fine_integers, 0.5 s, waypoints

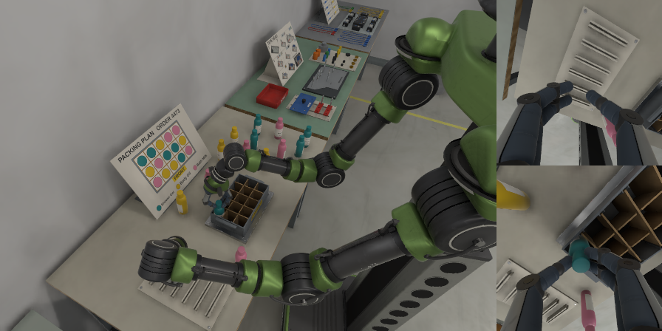R 600 -60 121, -2 -2 -100, -83 -55 3, 15, tips 0 -16 145, 12 16 146, -12 16 146. L 639 243 170, 0 0 -100, 6 -100 1, 19, tips 0 19 145, 12 -17 147, -12 -18 147. Base. Camera 411 588 1018, 9 -70 -71, -98 -17 4
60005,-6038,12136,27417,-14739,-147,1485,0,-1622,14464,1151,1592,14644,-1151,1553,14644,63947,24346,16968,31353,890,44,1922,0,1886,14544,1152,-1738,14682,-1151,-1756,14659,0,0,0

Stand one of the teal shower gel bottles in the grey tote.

59985,-6025,11975,27421,-14744,-134,2629,0,-2258,14500,1152,2234,14676,-1151,2244,14676,63963,24366,16949,31355,890,42,1915,0,1867,14540,1152,-1749,14677,-1151,-1679,14660,-8,-14,3
